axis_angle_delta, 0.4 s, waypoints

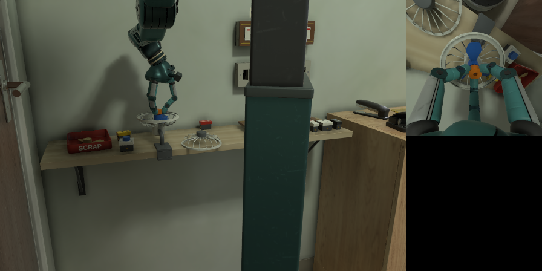R 276 -408 111, 10 8 -99, 90 42 12, 19, tips 0 -17 151, 17 10 152, -14 8 151. Base. Camera -126 700 365, 21 -94 -28, -98 -21 -1

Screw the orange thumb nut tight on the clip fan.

position: 0.1 0.2 0.1; rotation: 0.01 0.00 -1.00 54.0; gripper: 1.6; thumb: 0.0 2.5 -1.5; index: -3.5 -2.0 -2.8; middle: 3.2 -1.8 -2.5
